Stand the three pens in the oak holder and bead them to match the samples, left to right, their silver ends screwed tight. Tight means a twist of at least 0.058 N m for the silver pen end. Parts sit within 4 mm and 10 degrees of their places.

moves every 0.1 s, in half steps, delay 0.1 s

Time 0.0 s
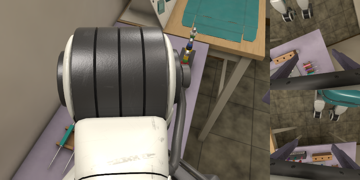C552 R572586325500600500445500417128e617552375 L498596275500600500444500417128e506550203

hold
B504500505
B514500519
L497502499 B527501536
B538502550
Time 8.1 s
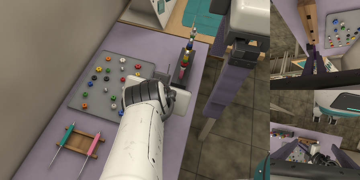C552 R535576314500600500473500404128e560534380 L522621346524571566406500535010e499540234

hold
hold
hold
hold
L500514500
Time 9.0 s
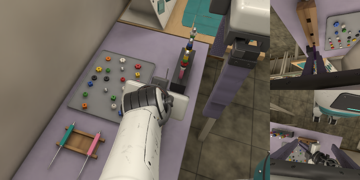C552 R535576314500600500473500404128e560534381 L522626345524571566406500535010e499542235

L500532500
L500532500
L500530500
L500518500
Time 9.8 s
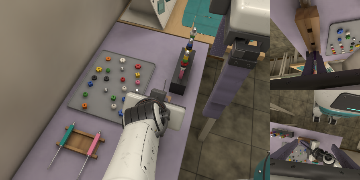C552 R535576314500600500473500404128e560534381 L522635345524571567406500534010e498547238

hold
hold
hold
hold
hold
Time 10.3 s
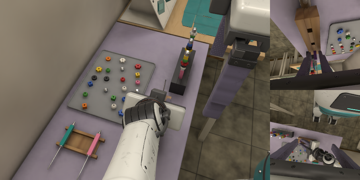C552 R535576314500600500473500404128e560534381 L522635345524571567406500534028e498547238

L499498498
L495488489
L487476477501502502500
L469468459506516513500
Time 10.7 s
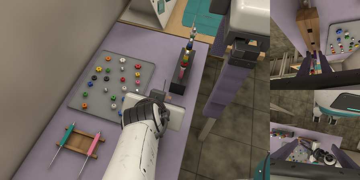C552 R535576314500600500473500404128e560534381 L521634344524571567406499534028e498546236

L448470450510532528500
L433488455518550547500
L425504465523566564500
L423514472524572570500
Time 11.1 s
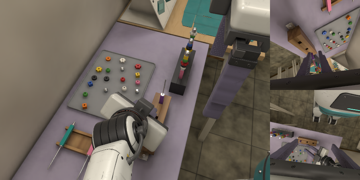C552 R535576314500600500473500404128e560534381 L509629334524570567424470558028e492550222

L426514475525572572500
L430514474525572572500
L433512476525574572500
L433512478523574572500
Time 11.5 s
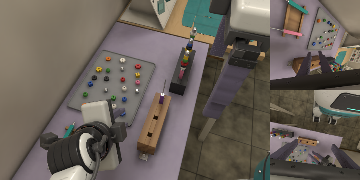C552 R535576314500600500473500404128e560534381 L493632328523571567491433574028e489566211

L433512478523572572500
L433512476525572572500
L432512474525574572500
L431512476523574574500
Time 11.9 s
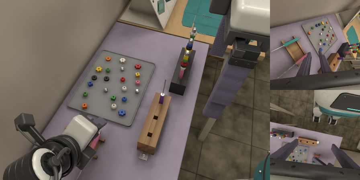C552 R535576314500600500473500404128e560534381 L478635323522571567564437545028e489577207

L429512477522572575500
L426514473520572571500
L428514473519566565500
L442510479514548548500
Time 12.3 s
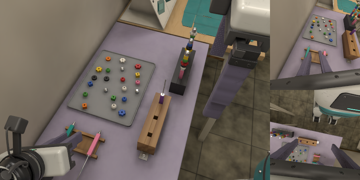C552 R535576314500600500473500404128e560534381 L464637318521571568597475497028e490584209

L461506486508528529500
L479504493504512513500
hold
hold
